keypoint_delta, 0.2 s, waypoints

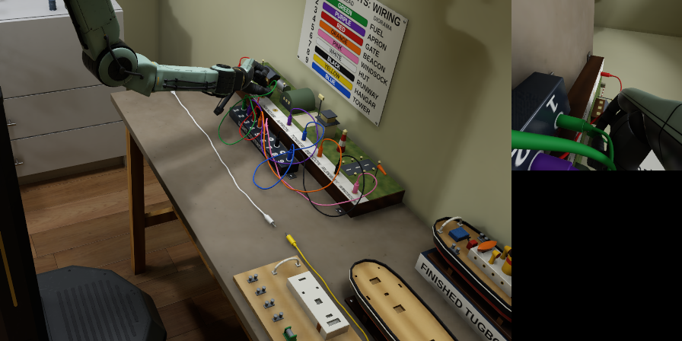R 133 848 1536, 84 47 28, -27 -9 96, 0, tips 21 44 128, 25 67 131, 8 54 76, -13 51 67. Base. Camera 916, 6 60 79, 99 -10 0

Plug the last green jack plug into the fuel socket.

R496503498499503496497502504t504516492i504483489m500499501r500499501 B500500500
